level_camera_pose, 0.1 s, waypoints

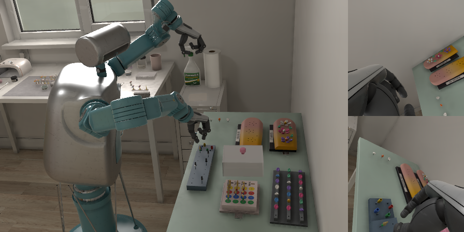R 29 786 1348, 5 100 3, 83 -6 55, 5, tips 15 32 125, 15 62 125, 6 43 74. L 29 544 1617, 0 100 0, -100 0 -9, 7, tips 18 -31 106, 18 -63 108, 7 -43 74. Base. Camera 879, -4 45 89, 100 9 0
R507697587505600503583494555005t500500500i500500500m500500500 L507636654500600500400500491007t500500500i500500500m500500500 B500500500

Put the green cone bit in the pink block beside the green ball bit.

R506697590505600503584494554005t499499500 L507636654500600500400500491008i501500500
